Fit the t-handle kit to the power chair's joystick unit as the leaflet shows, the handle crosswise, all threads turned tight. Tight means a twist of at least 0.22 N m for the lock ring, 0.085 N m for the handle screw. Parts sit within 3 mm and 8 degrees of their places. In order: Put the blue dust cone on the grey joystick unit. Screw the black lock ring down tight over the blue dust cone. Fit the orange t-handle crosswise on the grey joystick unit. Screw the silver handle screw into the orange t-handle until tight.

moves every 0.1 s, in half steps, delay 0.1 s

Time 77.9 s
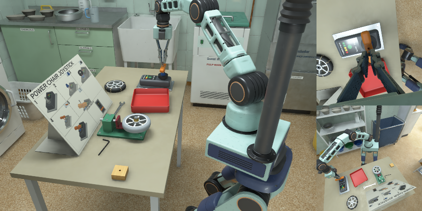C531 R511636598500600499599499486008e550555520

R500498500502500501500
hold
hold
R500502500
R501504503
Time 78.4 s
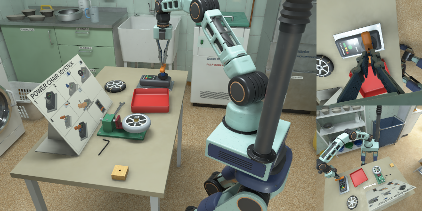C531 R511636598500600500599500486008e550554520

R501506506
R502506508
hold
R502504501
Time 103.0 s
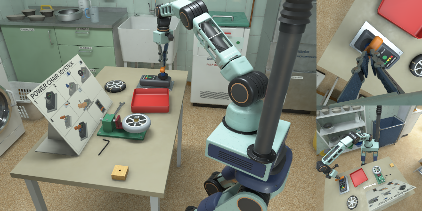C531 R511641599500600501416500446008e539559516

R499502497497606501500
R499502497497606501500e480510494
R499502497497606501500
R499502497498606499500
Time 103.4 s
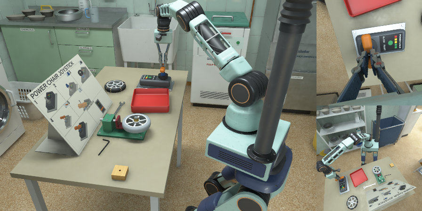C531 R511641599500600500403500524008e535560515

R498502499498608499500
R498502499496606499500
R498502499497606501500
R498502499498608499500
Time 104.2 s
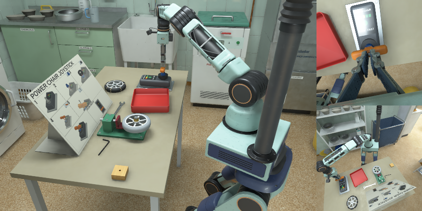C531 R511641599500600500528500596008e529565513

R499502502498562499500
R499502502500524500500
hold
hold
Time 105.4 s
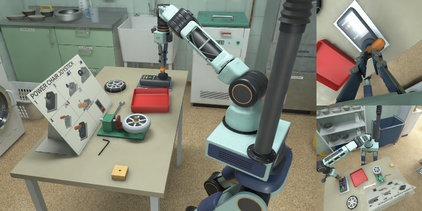C531 R511641599500600500543500590016e529565513

R500500500503398499500e503494502
R498500499502400501500
R499500502502400501500
R502500501500400500500
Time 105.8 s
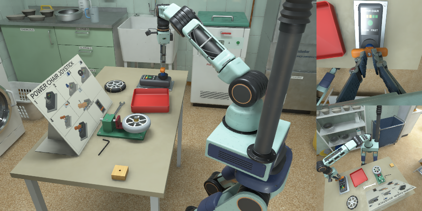C531 R511641599500600500469500595016e531563514

R500500500500400500500
R500500500502400501500
R500500500502398501500
R500500500502400501500
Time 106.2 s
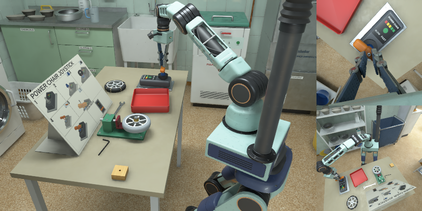C531 R511641599500600500412500547016e535561515

R500500500502400501500
R500498500502400501500
R499498502502400501500
R500502500500400500500e509498504
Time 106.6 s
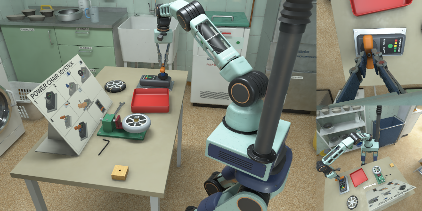C531 R511641599500600500404500474016e538559516

R500500500502400501500
R500500500502398501500
R500502500502400501500
R500502500503400499500
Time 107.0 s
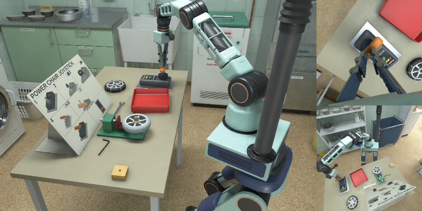C531 R511641599500600500449500414016e541558518

R498504499503400499500
R500504500502400501500
R500504500500406500500
R501504503500442500500
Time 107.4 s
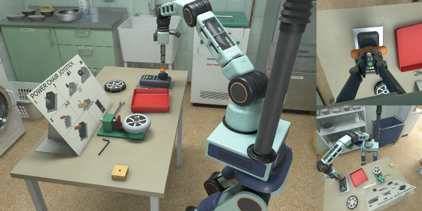C531 R511641599500600500521500402016e545557519

R499502502500480500500
hold
hold
R500502500500502500492
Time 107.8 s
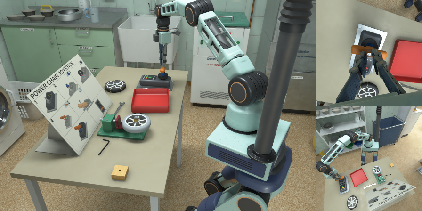C531 R511641599500600500538500408016e545557519

R500502500499502502492
R500502500499500502487
R500502500500500500500
hold
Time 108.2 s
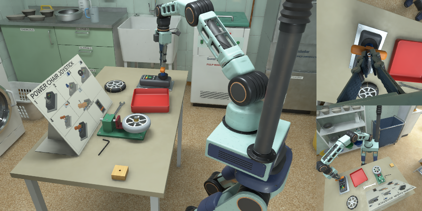C531 R511642599500600500538500408008e545557519

hold
R500502500500524500500
R500502500498566499500
R500502500498596499500
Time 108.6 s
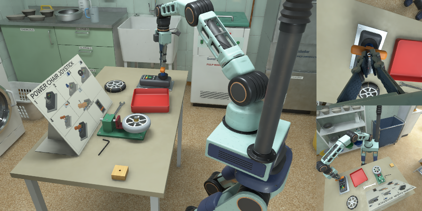C531 R511642599500600500525500403008e544557519

R500502500498604499500e478506490
R500502500498606499500
R500502500498606499500
R501502498497604501500
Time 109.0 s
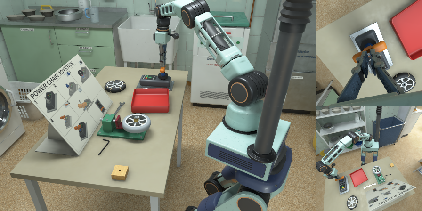C531 R511641599500600500449500414008e540558517

R501502498497604501500
R501502498498604499500
R499502497497606498500
R499502497496606499500
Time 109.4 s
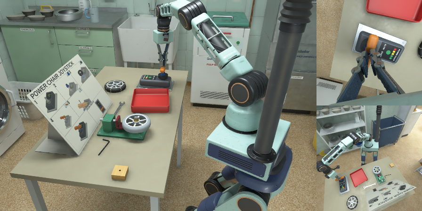C531 R511641599500600501403500476008e537559516

R499502497497604501500e480512494
R499502497498606499500
R498502499498606499500
R498502499497604501500
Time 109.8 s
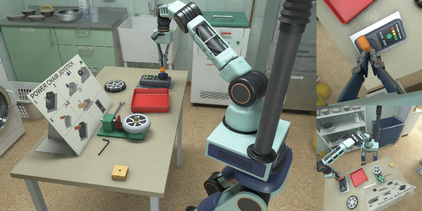C531 R511641599500600500415500553008e533561514

R498502499497604501500
R498502499498604499500
R498502499498604499500
R498502499498606499500
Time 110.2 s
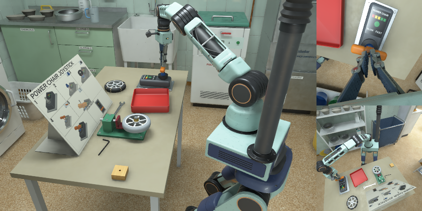C531 R511641599500600500478500597008e531563514

R498502499497604501500e484518499
R498502499497606501500
R499502502498606499500
R499502502498582499500
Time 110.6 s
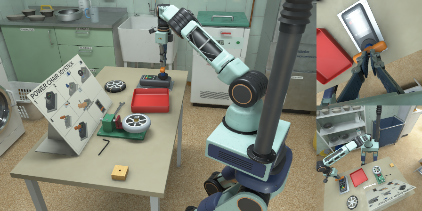C531 R511641599500600500554500584008e528566513

R499502502498538499500
R500502500500510500500
hold
hold
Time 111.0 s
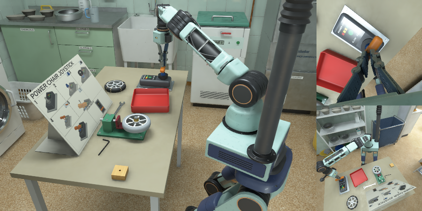C531 R511641599500600500575500566008e527567513

R500502500500514500500
R500502500500524500500
R500504500500518500500
hold
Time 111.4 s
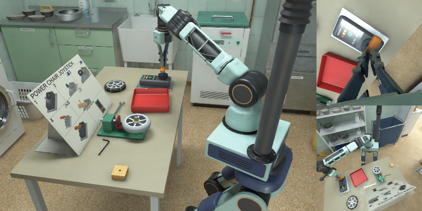C531 R511641599500600501581500558000e527567512

hold
R499502502
hold
hold
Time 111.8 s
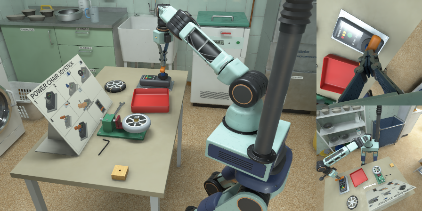C531 R511641599500600500582500557000e527567513

R500502500
R500500500
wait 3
R500500500500500500516
hold
hold
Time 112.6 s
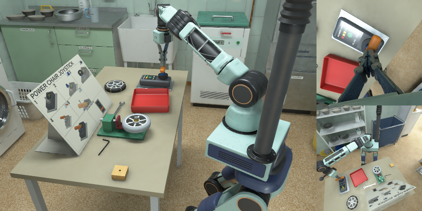C531 R511640599500600500582500557007e527567512

hold
hold
hold
hold
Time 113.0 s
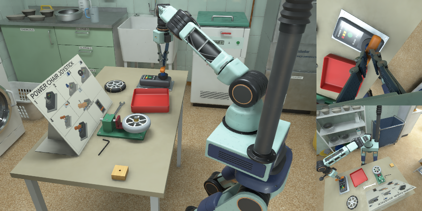C531 R511640599500600500582500557015e527567512

R501502503
R501500503500492500500
R502500501500482500500
R500498500500474500500
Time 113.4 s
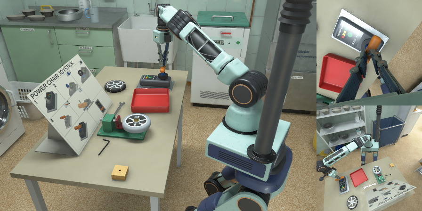C531 R511640599500600500578500562016e528567513

R500498500500472500500
R500502500500476500500
R502506501500482500500
R500508500500490500500
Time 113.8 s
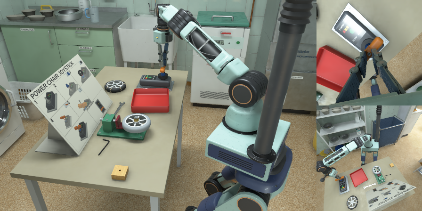C531 R511641599500600500566500575016e528566513

R500508500500496500500
hold
hold
R500508500499500502484
hold
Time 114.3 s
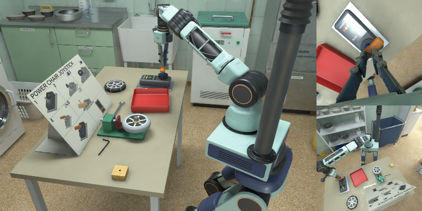C531 R511641599500600500564500577016e528566513

hold
hold
hold
hold
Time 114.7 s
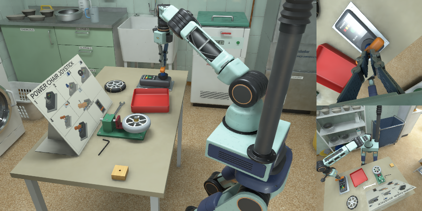C531 R511641599499600500564500577008e528566513

R499506502501514498500
R499506502499536497500
R501506503498538499500
R502506501499522502500
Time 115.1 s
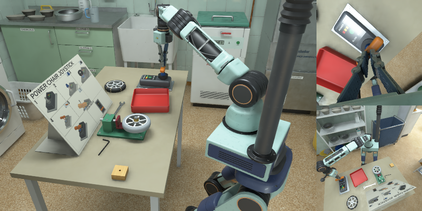C531 R511641599500600500575500566008e528567513

hold
hold
R502506501499514497500
R502508501499524497500
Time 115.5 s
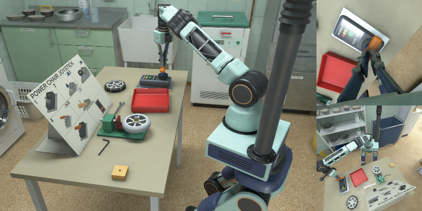C531 R511641599499600500579501561008e528567513

R502508501500518500500
R500510500500508500500
hold
hold
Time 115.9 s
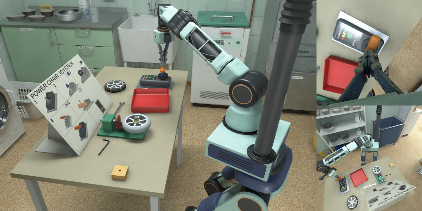C531 R511641599499600500585500553000e527567513

R499494502498500499524
R499476502
R500452500
R503436499
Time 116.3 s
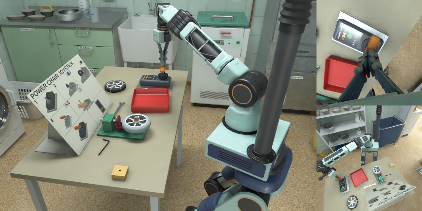C531 R511637599500600500585500553009e529566513

R502430501
R500436500
R500448500
R500462500
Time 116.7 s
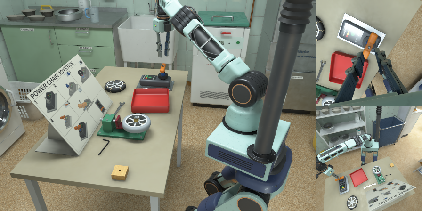C531 R511623599500600500585500553030e533563515

R500482500
R500494500
hold
hold
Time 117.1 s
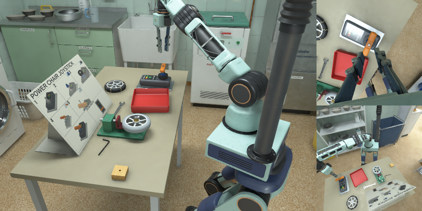C531 R511619599500600500585500553030e534563516

R500502500
hold
hold
hold
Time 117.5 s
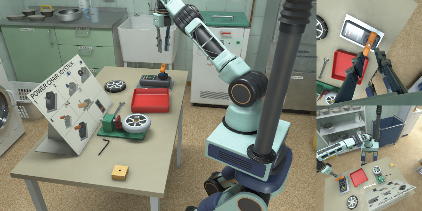C531 R511619599500600500585500553030e534563516

hold
hold
hold
hold
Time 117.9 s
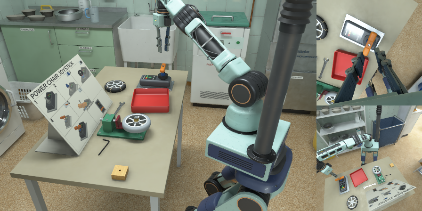C531 R511619599500600500585500553030e534563516

done
